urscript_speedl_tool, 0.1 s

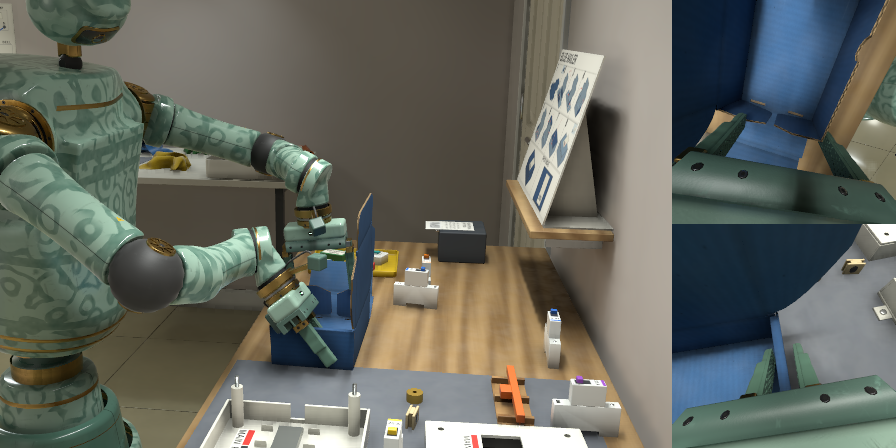R -7 508 1117, 61 77 -20, -15 -13 -98, 26. L -22 466 1339, 12 99 -2, -98 12 12, 101. Base. Camera 533, 0 25 97, 100 -1 0

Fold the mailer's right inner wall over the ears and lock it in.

speedl(in_tool([-0.018, 0.002, 0.030, 0.00, 0.00, 0.00]), a=5) # right
rq_move(204) # right
speedl(in_tool([0.000, 0.000, 0.000, 0.00, 0.00, 0.00]), a=5) # left
rq_move(21) # left
set_base([0.000, 0.000, 0.00])
